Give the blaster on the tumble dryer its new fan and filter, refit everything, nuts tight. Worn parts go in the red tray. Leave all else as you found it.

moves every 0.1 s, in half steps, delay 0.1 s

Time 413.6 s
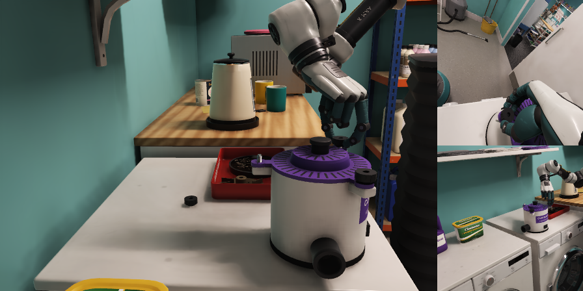C517 R552549416499600501555502416021t515528624i524563625m506564625r490543556l478542551e562526504

R504498502498620500500
R504498500498614502500
R502498500498608502500
R502498500500606502500
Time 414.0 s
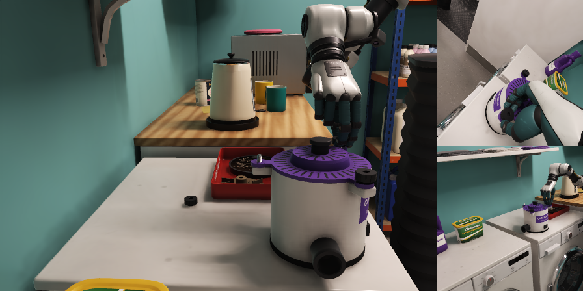C517 R552549416500600500483500401021t515529624i524564626m506564625r490543556l478542551e576536507

R502498500500608500500
R502498500502608500500
R504498502502608502500
R504498502502612502500
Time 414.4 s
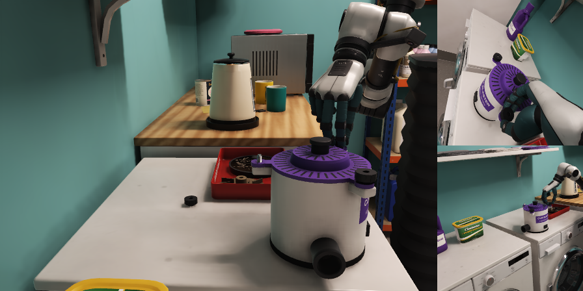C517 R552549416500600500424500435021t515529624i524564626m506564625r490543556l478542551e602546489

R504498502502618502500
R504498502502616500500
R504498502502598502500
R504498502502572502500t501508498i499494498m500495498
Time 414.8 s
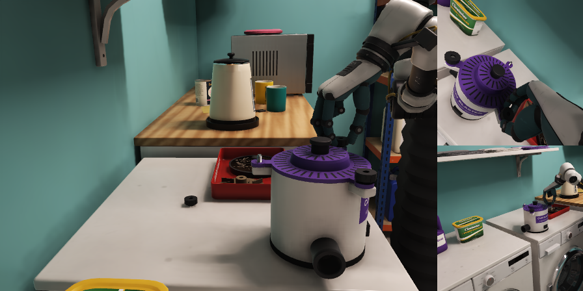C517 R552549415500600500400500502021t516529624i524564626m506564625r490543556l478542551e614542473

R504498502502540500500t500502500i500499500m500499500
R504498502500512500500t500499500i500502500m500502500
R504498502500476500500t500497500i500504500m500504500
R504498502500444500500t500494500i500508500m500507500r500499501l500500501
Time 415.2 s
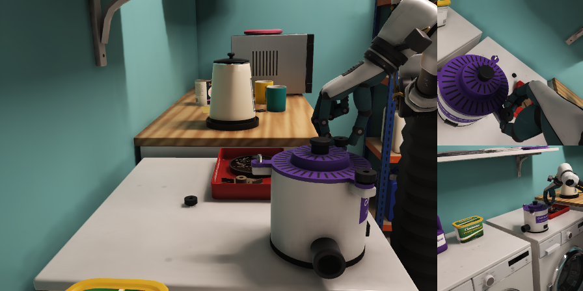C517 R552550416500600500401500514025t516527624i524567626m506567625r490543556l478542551e614541470

R502496500500410500500t499493500i500508500m500507500r500498504l500499504
R500496500500390500500t499495500i500505500l500499503
R500496500500384500500i500501500r500499506l501498505
R502494500500386500500l500500503
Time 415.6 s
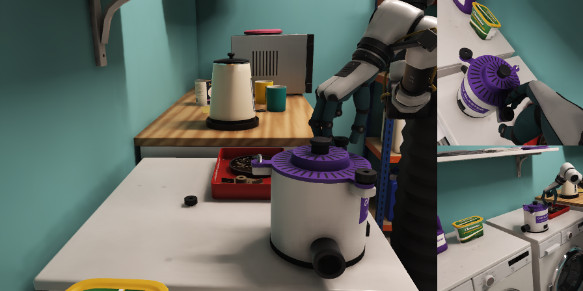C517 R552550416500600501413500452038t515520624i524574626m506573625r490541561l478540555e608545484

R502494500498390500500r500499504l500500503
R504496500498394500500r500500502l500500502
R504496500500396500500r500500502
R504496498500396498500l501499502
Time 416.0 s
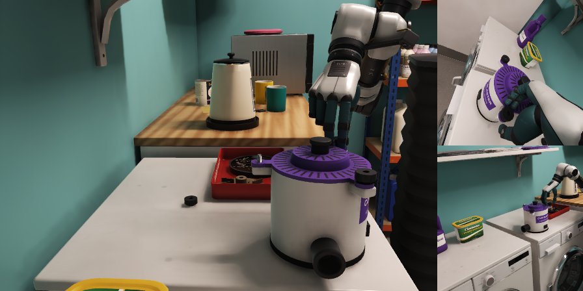C517 R552550416499600501465500406038t515520624i524573626m506573625r490540565l478540558e584541503

R504496498500394498500r500500501
R502496498500390496500
R502494498500384498500t500505500i500493500m501495500
R500494498500380498500
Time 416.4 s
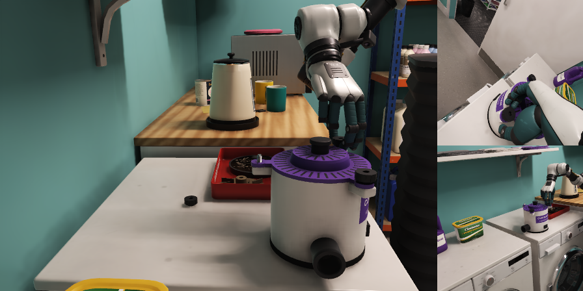C517 R552550416499600501537502407036t515521624i524572626m506572625r491540566l479539560e564527508

R502496498498382498500t500505500i500493500m500495500
R502494496498398496500t500504500i500493500m500495500
R502494498500420498500t500504500i500493500m500495500
R502494500500456500500t500501500i499493499m500495500
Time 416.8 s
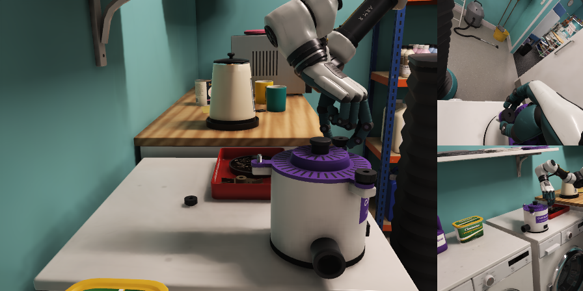C517 R552550416500600500587500451023t515526625i524563626m506565626r491540566l479539560e563525492

R502496500500482500500t500499500i499498499m500497500
Rt499506499i499495499m500498499l500500499
Rt500513497i499493498m500496498r499500497l500500498
Rt500517495i499491497m500494497l501500497
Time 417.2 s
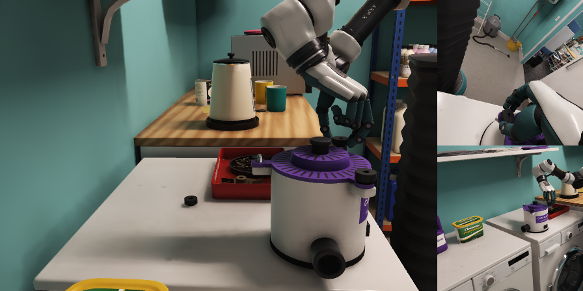C517 R552550416500600500591500458021t516527625i524562626m506564626r490540565l479539559e563525489

Rt500515496r500500497
R502496500500504500500i498491497r500500497l501501497
R504496500500524500500
R502496500500548502500r500500497l500500498
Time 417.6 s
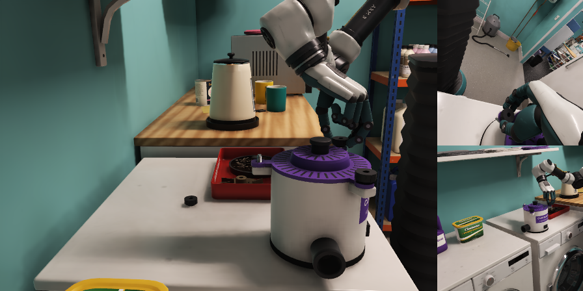C517 R552550416500600500588500453020t516528624i524562626m507564625r490540561l479540555e563525491

R502496502500582502500r500501497l500500498
R502498502500608502500
R502498502500620500500r500501498l500501498
R502498500498620500500
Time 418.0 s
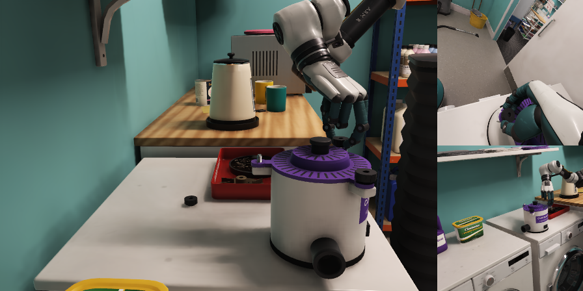C517 R552550416500600501544501410020t514528624i524562626m507565625r490541558l479540553e563526507

R500498500498614502500t503513496m499492497r500501498l500501498
R500496500500610502500
R500496500500608502500
R502498500500606502500t502512497i498490497r499501499l500501500
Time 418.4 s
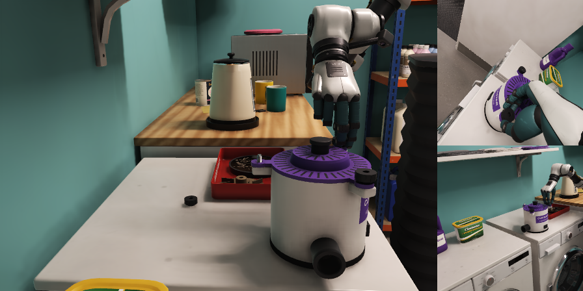C517 R552550415500600500472500404020t515528624i524562626m506565625r490542556l478541551e580539505

R502498502502604502500
R502496502502606500500
R502496504502608500500
R502498504502614502500
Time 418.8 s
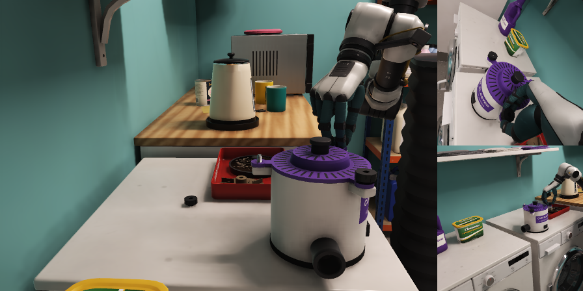C517 R552550415501600499417500444020t515528624i525562626m506565625r490543556l478542551e606546486

R502498504504620502500
R504496504504606502500
R504496504502582500500t501511497i498491497m500493497
R504496504502550500500t500504499i499496499m500497499
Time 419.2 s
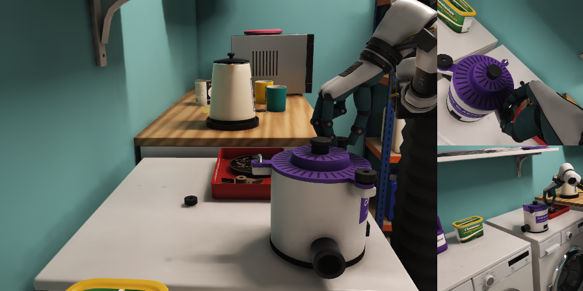C517 R552550415500600499401500510020t516529624i525563626m506565625r490543556l478542551e614542471

Rt500499500i500501500m500501500
R504496504502488500500t500497500i500503500m500503500
R504498504502456500500t500495500i500504500m500504500
R502498502502422500500t499492500i500511499m500508500r500500503l501498502
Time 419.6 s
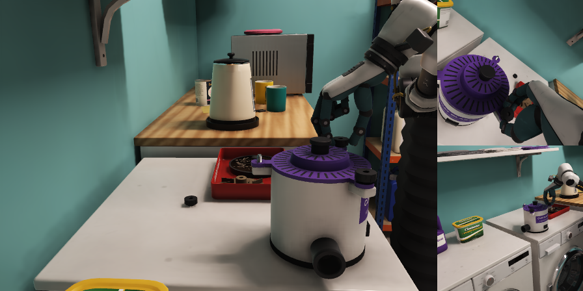C517 R552550416500600500400500509027t516525624i525567626m506568625r490543556l478542551e615542471

R500498502502394500500t499495500i499510498m500505500r500499504l500499503
R498496500500384500500i499506499r500498507l501498505
R500498500500386500500i499500500l500499504
R502496500500388500500r500501503l500500502
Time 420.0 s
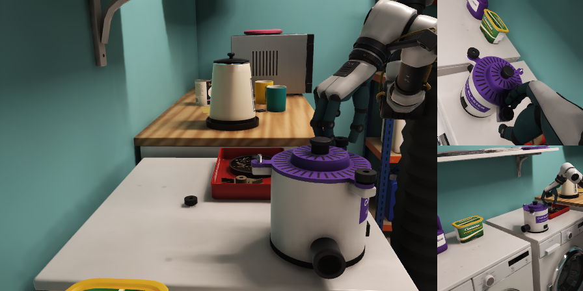C517 R552550416499600501418500442039t515520624i524575625m506573625r490541562l478540556e606546486

R502496500500392500500i500498500r500500502l500500502
R504496500500394500500r500500502
R504498500500394498500i500499500r500499503
R504498500500394498500r500500501l501500501
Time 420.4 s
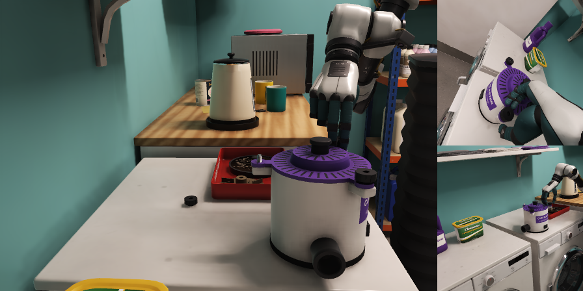C517 R552550416498600501475501403038t515520624i524573625m506573625r490541565l478540558e580539505

R502496500500392496500r500499501l501500501
R502496498500386496500i500499500m500499500
R500494498500382498500t500504500i500495500m500495500
R500496498498376498500m500495500
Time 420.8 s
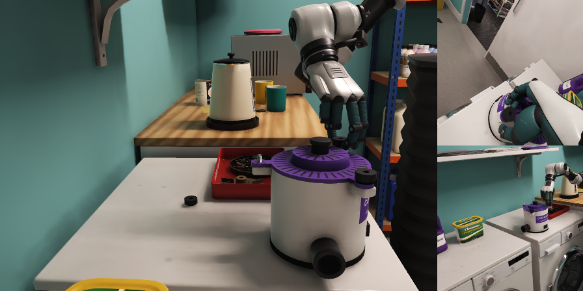C517 R552550416499600501547502412035t515521624i524571625m506571625r490540566l479540559e563527506

R500494498498390498500t500504500i500495500m500495500
R502494496500410498500t500504500i500495500m500495500
R502494498500442498500i500495500m500495500
R502496500500472500500t500503500i500495500m500495500
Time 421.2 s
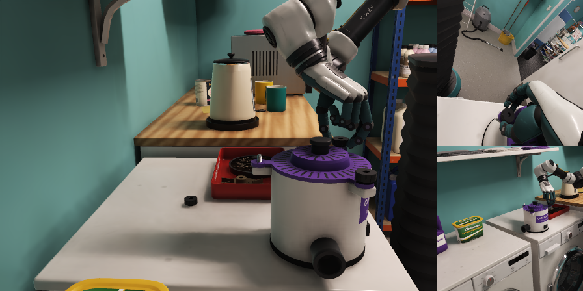C517 R552550415500600500589500455025t516525624i524565625m506565626r490540566l479540559e563526490

Rt499499500i500495500m500494500
Rt499501500i500499500m500498499
Rt500507499i499498499m500497498r500500499
R502498502500506500500t501513497i499496498m500495497r500500497l500500498
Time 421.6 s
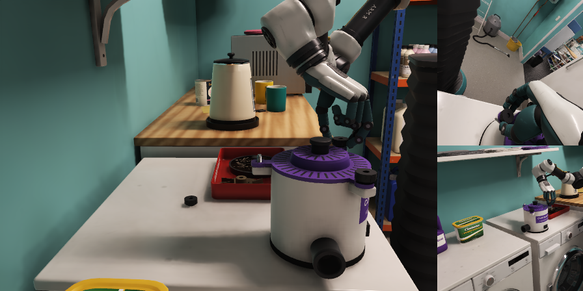C517 R552550415499600500591501458023t516525625i524563626m506564626r490540566l479540559e564525489

R502498502500526500500t501515496i499493498m500492497
R502496502500552500500r500500497l501500497
R502496502500586500500m499491497r500500497
R502498502500610500500i498493498r500500497l501501498
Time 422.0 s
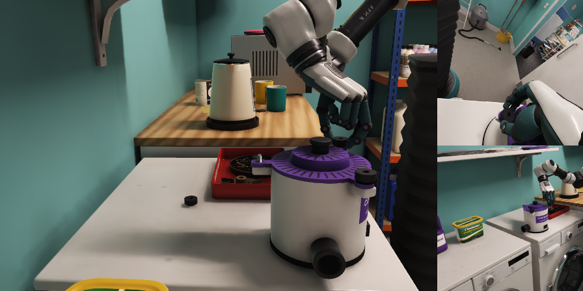C517 R552550416500600501574501433021t515528624i524563625m507564626r490540562l479540556e562525499

R504498502500620502500r500500497l500500498
R504498502500620502500
R502498500498616502500m500490496r500501497l500500498
R502498500498610500500
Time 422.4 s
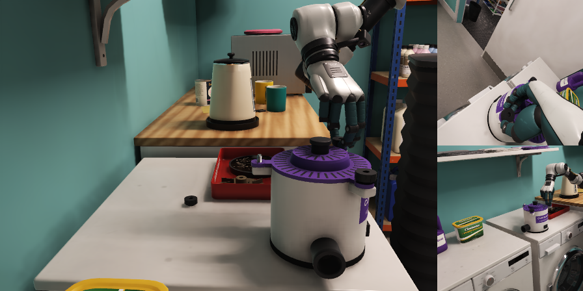C517 R552550415500600500506500400020t515528624i524563625m506564626r490540559l479540554e569532510

R502496502500606502500
R502498502502604502500t502513497r500501498l500501498
R502498502502606502500
R504498502502608500500
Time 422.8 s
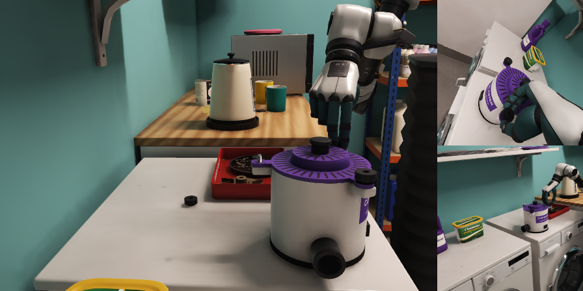C517 R552550415500600500440500420021t516528624i524563626m506564626r490541557l478541551e595545496

R504498502502610500500r500502499l500501500
R504498502502614500500
R504498502502618502500
R504498502502604502500
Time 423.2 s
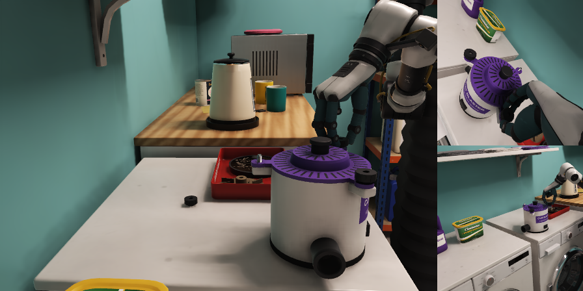C517 R552550415500600499402500482021t516528624i524563626m506564626r490543556l478542551e613544477

R506496503502582502500t500510497i499493498m500493497
R504496502502550500500t500504499i500498499m500497499
R504496502502520500500t500499500i500501500m500501500
R504496502502484500500t500497500i500503500m500503500
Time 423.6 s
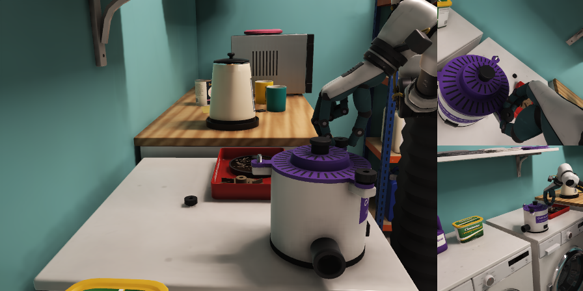C517 R552550415499600500402499520023t516527624i524564625m506565626r490543556l478542551e614541469

R506498503500452500500t500496500i499505500m500505500
R504498502500418498500t500492500i499510500m500509500r500499502l500500502
R502498502500394498500t499496500m500507500r500498506l501498505
R500496502500384500500i500504500m500503499r500499504l500499503
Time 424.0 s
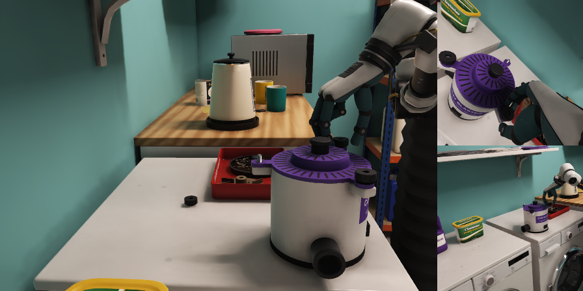C517 R552550416500600501403500474038t516520624i523573626m506573626r490542558l478541553e612544478

R502496500500388502500r500499503l501498505
R502496500498390500500r500498503
R504496498500394500500r500498503
R504496500500394498500r500499503l500500502
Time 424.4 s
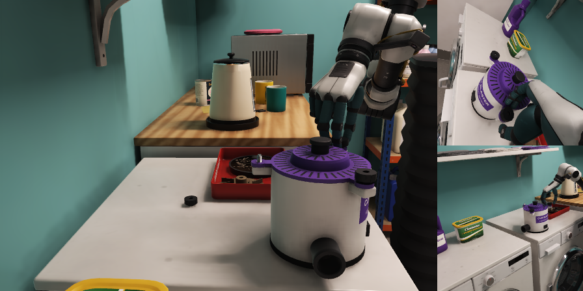C517 R552550416499600501446500416038t515520624i524574626m506573625r490539563l479539558e593544497

R504496498500396498500
R504496500500396498500
R504496498500392498500r500501501
R502496498500388496500t500502500i500497500m500498500
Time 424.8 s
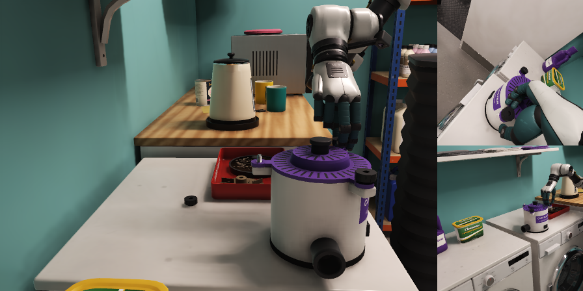C517 R552550416498600501512502401038t515521624i524574626m506573625r490539565l478539559e569531510

R500496498500382496500t500505500i500494500m500496500
R500496498500378496500m500496500
R502494498498390498500t500504500i500494500m500496500
R502494496498412498500t500504500i500494500m500496500
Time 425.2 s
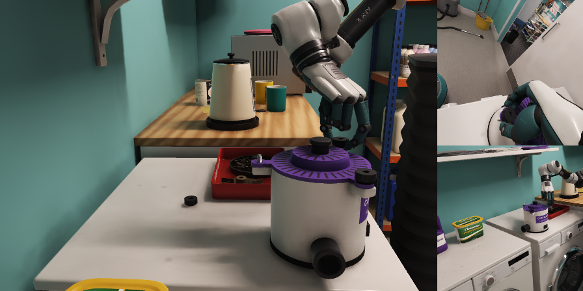C517 R552550416499600501578501437028t515525624i524567626m506569625r491540565l478539559e562526497

R502494498500446500500i500494500m500496500
R502496500500476500500t500499500i500494500m500496500
R502496502500494500500i500499500m500496501
Rm500496500
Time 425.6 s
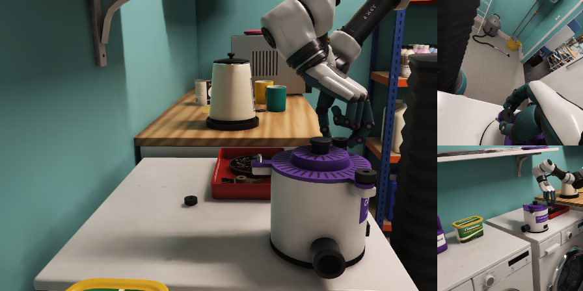C517 R552550416500600500591500458024t516525625i524563626m506564625r491540565l478539559e564525489

Rt499505499i499495498m500499499
R502498500502510500500t500509498i499493498m500497498r500500498l500500498
R502498500502538500500t500510498i499493498r500500497l501500497
R502498502500568502500t501510498i499493498m500495498
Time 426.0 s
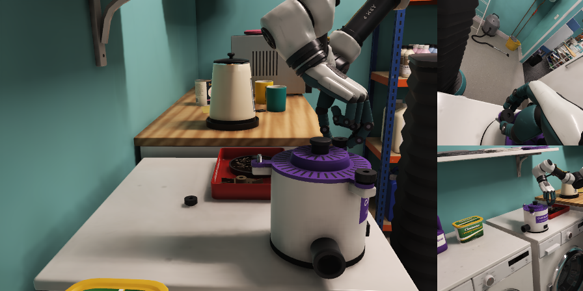C517 R552550416500600501587501450022t515526624i524562626m507564625r491540564l479539558e563526491

R500498502498596502500t501511498r500500497l501501497
R500498502498612502500t502512497i499492498m499494498r500500497
R502498502500618500500t502513497i498491498l500500498
R502498500500620500500i498490497m499492497r499500497l500500498
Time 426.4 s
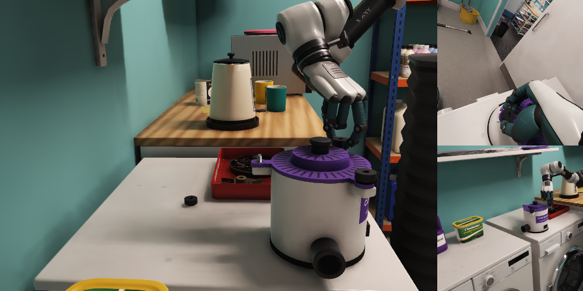C517 R552550416500600501536501407021t515528624i524562626m506565625r491540560l479540555e564527509

R502498500500614502500l500500498
R502498500500612502500r500501498l500501498
R502498502500608502500
R500498502500606502500
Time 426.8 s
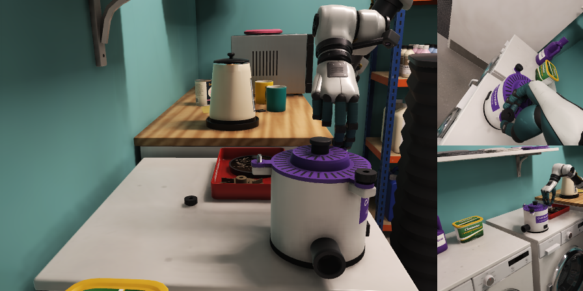C517 R552550415500600500464500407020t515528624i524562626m506565625r490541558l479541552e584541503

R502498502502602502500t503512497r499501499l500501499
R502498504502594502500
R504498504502580502500t501508498i499493498m500495498r500501499
R504498504502550502500t500502500i500498500m500499500r501500500l500499500
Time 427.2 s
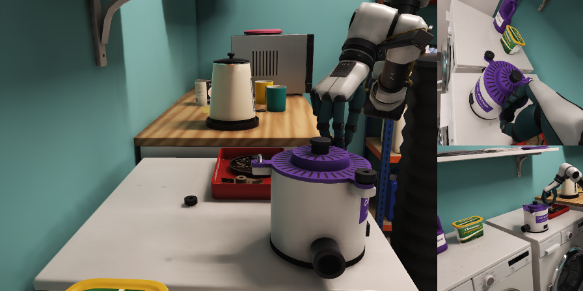C517 R552550415500600499416499446021t516528624i524562626m506564625r490542557l478542552e606546486

R504498504502514500500t499498500i500501500m500502500r501499501l500499501
R504498504502476500500t500496500i499503500m500503500r500499501
R502498502502446500500t500493499i500508499m500506499r500500501
R502498502502420500500t500494500i500511499m500508500r500500504l500500502
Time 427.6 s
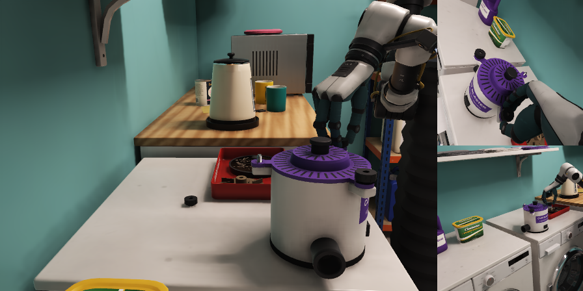C517 R552550416500600500420500441029t515524624i524567626m506569625r491541558l478541552e605546487

R502498500502402500500t500497500i499509499m500505500r500499504l501498503
R502498500500394500500i499503499r500498503l501498504
R504496498500392500500t500502500i499499500m500499500r499500505l500499505
R506496499500390498500t500505500i500496500m500495500l500500504
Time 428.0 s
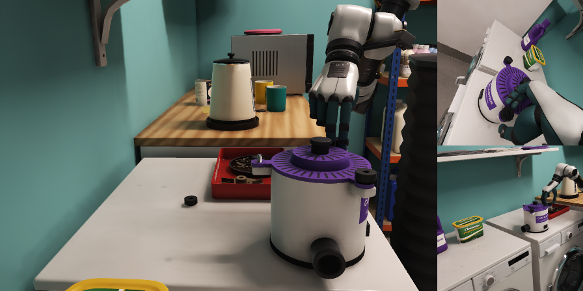C517 R552550416499600501472500404038t515521624i524574625m506573625r491539563l479539557e581539505

R506496499500388498500i500496500
R504496498500396498500t500504500i500495500m500495500
R502494498498414498500t500503500i500496500m500495500
R504494498498438498500t500503500i500496500m500495500
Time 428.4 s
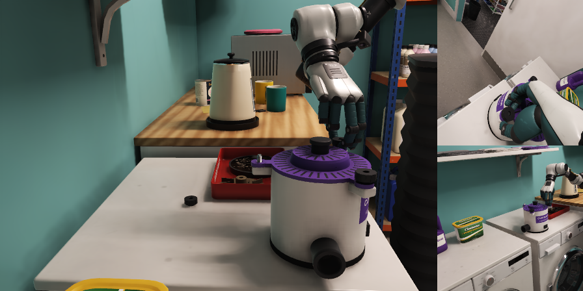C517 R552550416499600501537501407027t516526624i524569625m506567625r490540566l478539559e564527508

R504494498498468498500t499503500i500496500m500501500
R504496500t499500500i500496500
Rt499499500i500496500
Rt500499500i500496500
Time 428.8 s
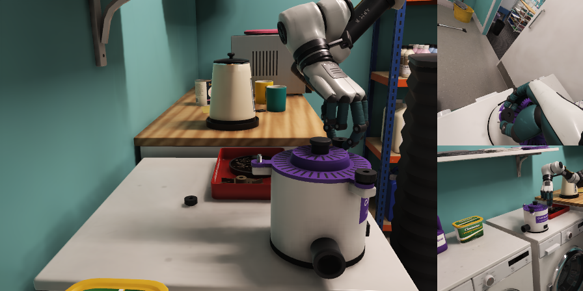C517 R552550416500600500549500413025t515526624i524565625m506568625r490540566l478539560e562526507

Rt500503500i500499500m500498500
R502498500500504500500t501508499i499497499m500496499r500500499l501500499
R502498500500508500500t501513497i499495498m500494498r500500497l501500497
R502498500500526500500t501514496i499493498m500494498
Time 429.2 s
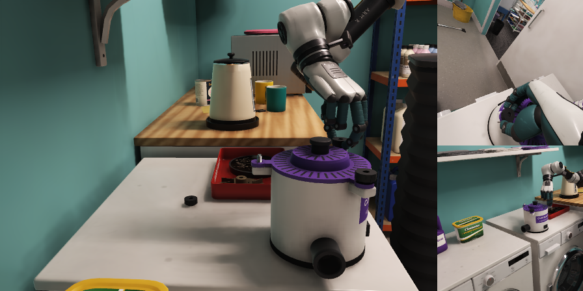C517 R552550416500600500547500412022t515528624i524564625m506566625r490540564l479539558e562526507

R502496498500544502500t501515495i499492497m500493497r500500497l501500497
R502496498500556502500t501517494i498491497m500491496r500500497
R502496498500558500500t502517494l500500498
R502496500500560500500t502519494i498490497m500490497r500500497l500500498
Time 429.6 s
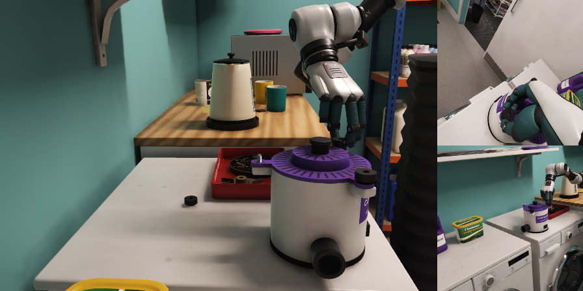C517 R552550416500600500517500401020t515529624i523563625m506566625r490540561l479539555e567530511

R500496500500560500500i499489497l500500498
R502496500500560502500t502520494r500501497l500501498
R502496500500558502500m499489496l500501498
R502498500502558502500t502521493
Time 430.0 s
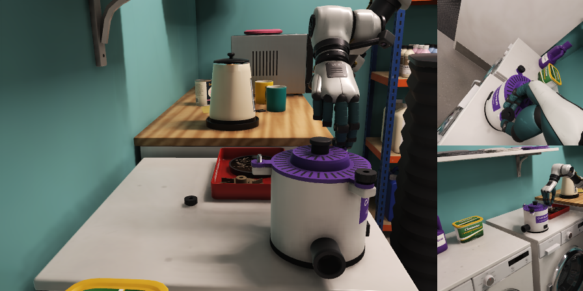C517 R552550416500600500478500402020t515530624i525563625m507566625r490541558l479540552e578538507

R502498500502558500500i497489496m499488495r500501499l500501499
R502498500502558500500
R502496500502558502500
R502496500502546502500t504524492i498488496m499487495r500501499l500501499
